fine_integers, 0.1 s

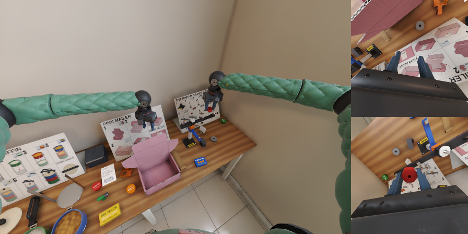R 774 -274 323, 1 1 -100, -11 99 1, 38. L 676 121 281, 1 0 -100, 37 93 0, 46. Base. Camera 148 -8 863, 72 -5 -69, -7 -100 0
77405,-27411,32274,-1658,31312,109,3812,67568,12075,28114,5854,30782,-7,4583,0,0,0

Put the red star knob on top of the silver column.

76780,-21963,31741,-5651,30864,128,2828,67591,12097,28097,5852,30781,-15,4583,3,-4,-2
